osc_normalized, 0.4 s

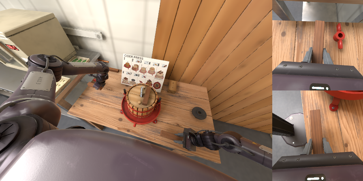R 290 -209 791, 3 46 -89, 100 -6 0, 31. L 508 505 818, 4 54 -84, 100 -7 0, 31. Base. Camera 124 22 1472, 56 17 -81, 29 -96 0

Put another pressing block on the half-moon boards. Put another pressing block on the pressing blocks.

[0.000, -0.007, 0.005, 0.000, 0.000, 0.000, 1.00, 0.092, -0.454, 0.311, -0.005, -0.002, -0.435, 1.00, 0.000, 0.000, 0.000]
